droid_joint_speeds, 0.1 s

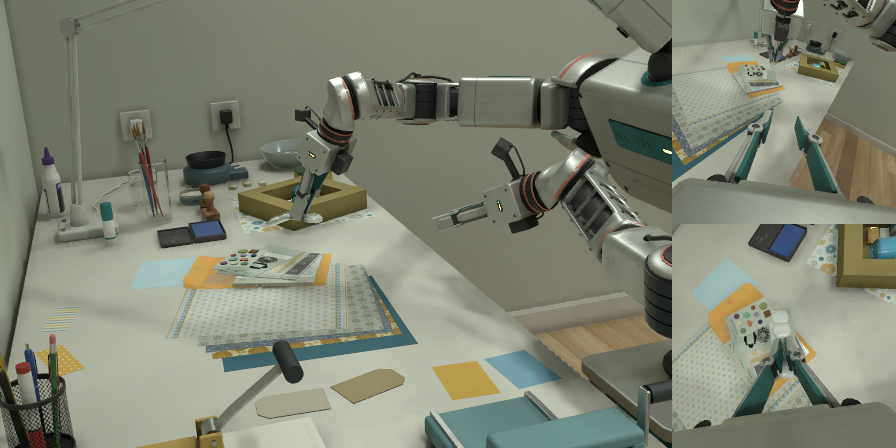R joints 114 41 -78 95 111 -136 -33, 736 -358 114, 32 -38 -86, -76 -65 0, 6. L joints 103 30 -83 135 48 -61 -106, 525 -98 141, 44 -80 -41, -88 -47 -1, 40. Torso joints 124. Camera 1069 1206 605, -24 -92 -31, -96 27 -6

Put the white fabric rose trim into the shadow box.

[0.00, 0.16, 0.06, 0.05, 0.00, 0.01, -0.12, 0.95, 0.00, 0.00, 0.00, 0.00, 0.00, 0.00, 0.00, 0.72, 0.000]
